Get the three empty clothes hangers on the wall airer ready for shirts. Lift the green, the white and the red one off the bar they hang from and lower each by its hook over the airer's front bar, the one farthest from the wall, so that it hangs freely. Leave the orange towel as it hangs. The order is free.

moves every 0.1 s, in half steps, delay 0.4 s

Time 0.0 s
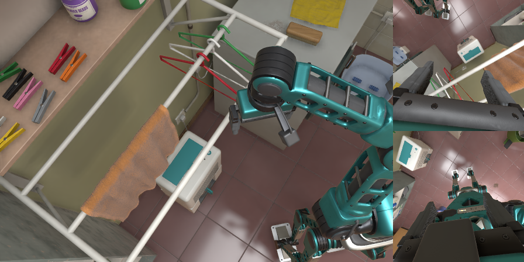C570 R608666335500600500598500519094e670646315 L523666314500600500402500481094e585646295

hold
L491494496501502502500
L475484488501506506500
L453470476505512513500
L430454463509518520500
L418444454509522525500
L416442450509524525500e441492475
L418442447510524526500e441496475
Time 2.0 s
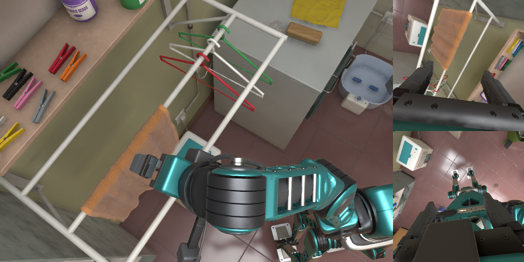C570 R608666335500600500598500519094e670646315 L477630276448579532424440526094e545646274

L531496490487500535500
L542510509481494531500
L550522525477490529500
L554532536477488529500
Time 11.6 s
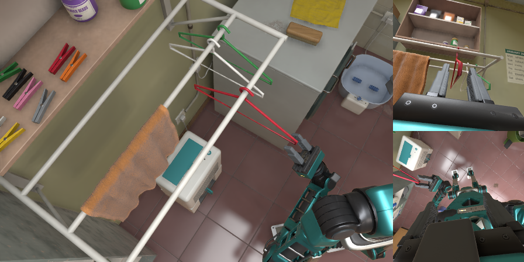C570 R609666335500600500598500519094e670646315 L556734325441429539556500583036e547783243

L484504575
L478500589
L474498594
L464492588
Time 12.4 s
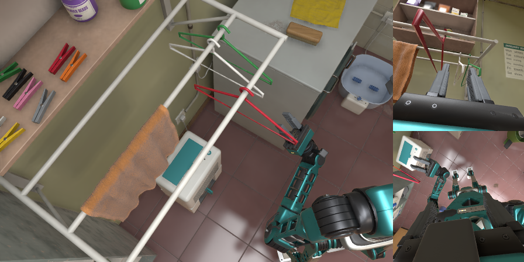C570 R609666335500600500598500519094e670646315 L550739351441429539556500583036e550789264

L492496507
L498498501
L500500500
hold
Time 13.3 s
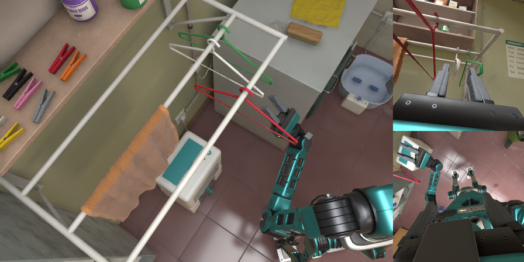C570 R609666335500600500598500519094e670646315 L541736360441429539556500583036e547788271

L475478516e483492519
L483486511
hold
L500498500
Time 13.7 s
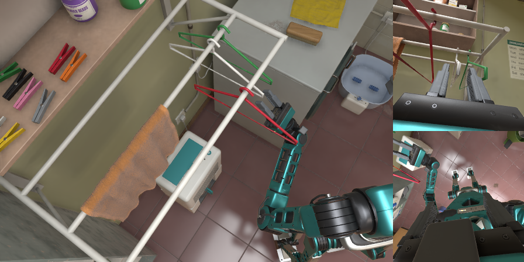C570 R608666335500600500598500519094e670646315 L535731365441429539556500583036e545787275

hold
hold
L500500500
hold
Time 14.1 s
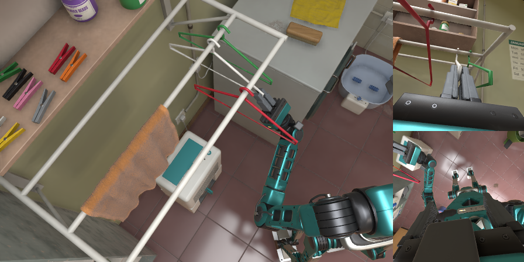C570 R609666335500600500598500519094e670646315 L533729366441429539556500583008e543786276

hold
L495494503
L489488508
L483482511
L482478512
L482480510
L489484508
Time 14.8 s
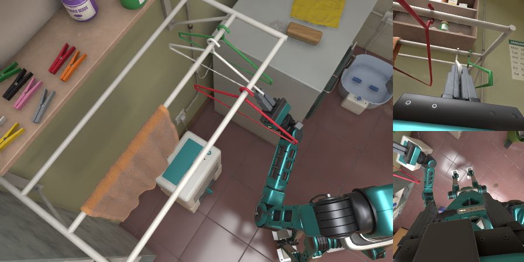C570 R609666335500600500598500519094e670646315 L532729366441429539556500583007e543786277

L493492504
hold
L500500500
hold
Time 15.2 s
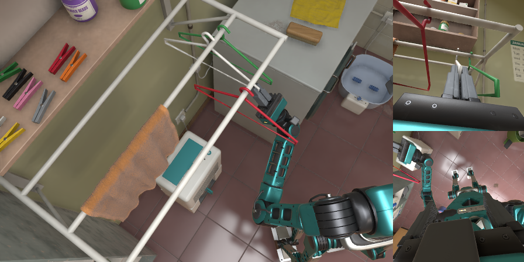C570 R608666335500600500598500519094e670646315 L529724369441429539556500583007e541785280

L498500501
L489504508
L479510516
L479526516
L487542509
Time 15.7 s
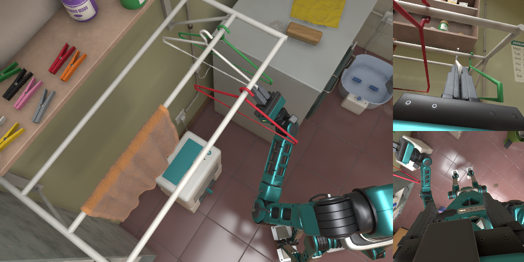C570 R609666335500600500598500519094e670646315 L528724369441429539556500583007e541785280

L504554495
L521556484
L540546473
L553528464
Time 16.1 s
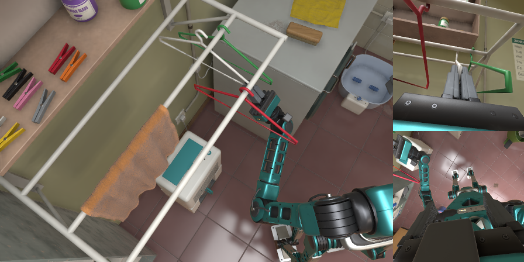C570 R608666335500600500598500519094e670646315 L524729372441429539556500583007e540784280

L560504456e519510472
L564484454
L562462450
L560446447
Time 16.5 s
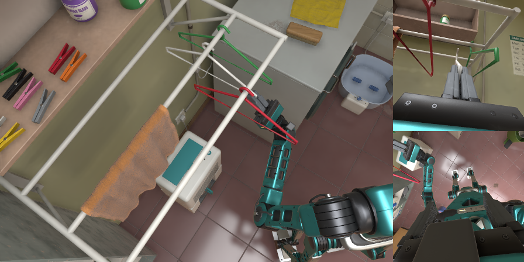C570 R608666335500600500598500519094e670646315 L532739367441429540556500583007e544787275

L555444447
L550450450
L544466451
L538484452
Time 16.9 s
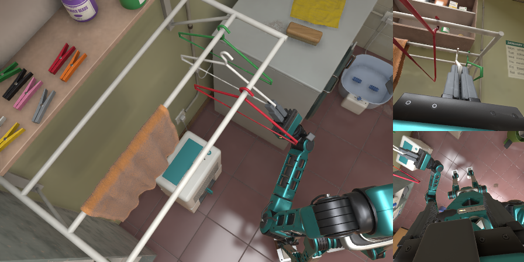C570 R608666335500600500598500519094e670646315 L546732356441430540556500583007e549789269

L530498459
L524506469
L520514478
L519518485
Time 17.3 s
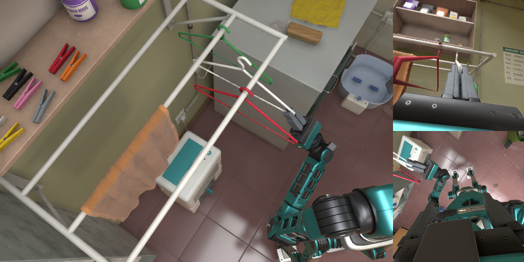C570 R609666335500600500598500519094e670646315 L556724344441430540556500583007e554790263

L517518489
L515518490
L509510495
hold
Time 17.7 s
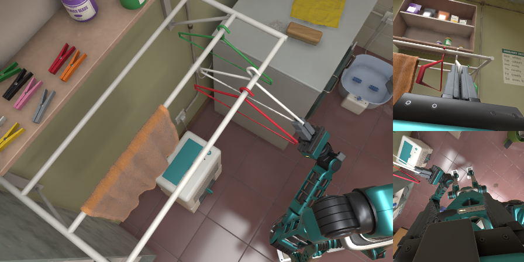C570 R608666335500600500598500519094e670646315 L561727339441429539556500583007e555790259

hold
hold
L502500499500500500529
hold
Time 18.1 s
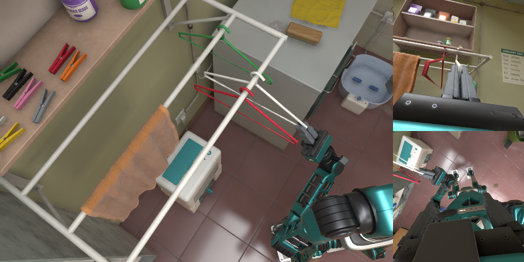C570 R608666335500600500598500519094e670646315 L563729338441429539556500583007e556790257

hold
hold
hold
hold
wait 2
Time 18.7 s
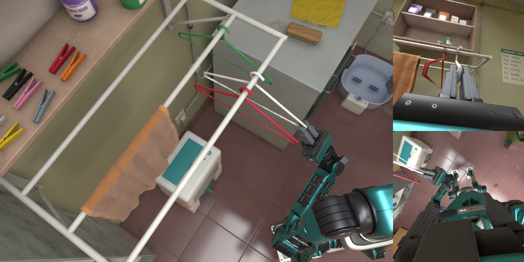C570 R609666335500600500598500519094e670646315 L563729337441429539556500583021e556790257

L502508499
L504522495
L509536495
L510544497
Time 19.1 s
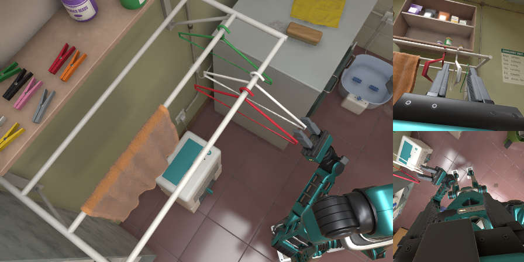C570 R609666335500600500598500519094e670646315 L563729337441429539556500583036e556790257

L508540510
L499526528
L489512551
L483504573
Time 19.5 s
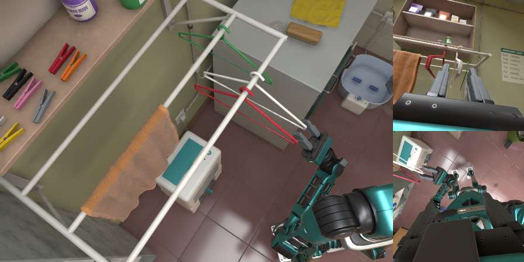C570 R609666335500600500598500519094e670646315 L564735337441429539556500583036e556790255

L477500588
L471498593
L464494588
L455488575e482490558
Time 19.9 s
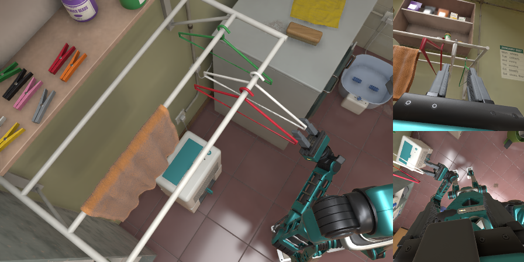C570 R608666335500600500598500519094e670646315 L563740345441429539556500583036e557791264

L453486556
L462488535
L477492517
L491496505
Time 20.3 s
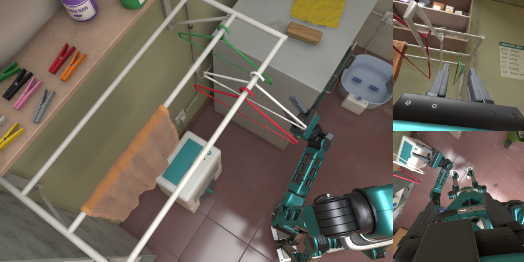C570 R609666335500600500598500519094e670646315 L556739365441429539555499583036e556790279

hold
hold
hold
L491492509
